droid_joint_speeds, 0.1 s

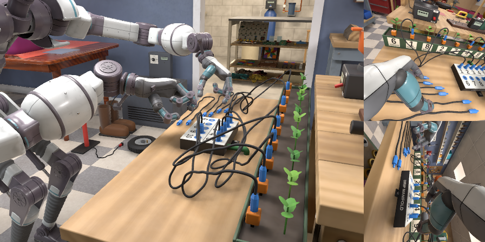R joints 84 40 -62 125 -3 -63 8, 777 -51 92, 82 -29 -49, 47 84 28, 21, tips 23 28 133, 25 86 135, 9 54 89. L joints 91 68 -60 108 79 -49 65, 764 266 53, -5 -67 -74, -96 -18 23, 50, tips 21 -9 153, 21 -106 154, 8 -54 93. Torso joints 285. Base. Camera 1085 -856 409, -35 86 -37, 93 37 0

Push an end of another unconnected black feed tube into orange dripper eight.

[0.00, 0.17, 0.26, 0.17, 0.43, -0.17, 0.43, 0.71, -0.017, -0.030, 0.058, -0.009, 0.033, 0.040, 0.000, 0.001, 0.011, 0.01, 0.01, 0.01, 0.00, 0.02, -0.01, -0.01, 0.58, 0.000, 0.000, 0.000, 0.000, 0.000, 0.000, 0.000, 0.000, 0.000, -0.009, 0.000, 0.000, 0.00]
